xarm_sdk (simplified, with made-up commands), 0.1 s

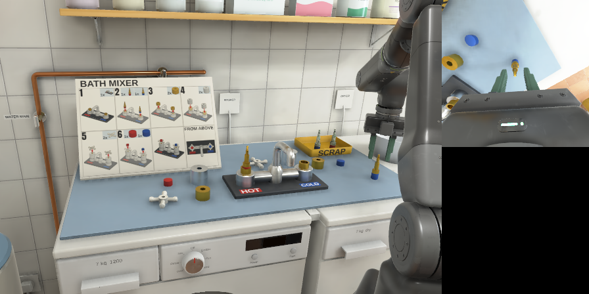R 254 -484 86, 0 0 -100, -96 -29 0, 36. Base. Camera 71 589 471, 54 -76 -36, -81 -59 3
arm.set_servo_cartesian([253.8, -483.7, 86.0, 180.0, 0.2, -73.1])
arm.set_gripper_position(278)
base.move(0.0, 0.0, 0.0)

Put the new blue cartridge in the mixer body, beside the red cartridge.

arm.set_servo_cartesian([253.9, -483.3, 62.2, 180.0, 0.0, -73.1])
base.move(-0.1, 0.2, 0.0)
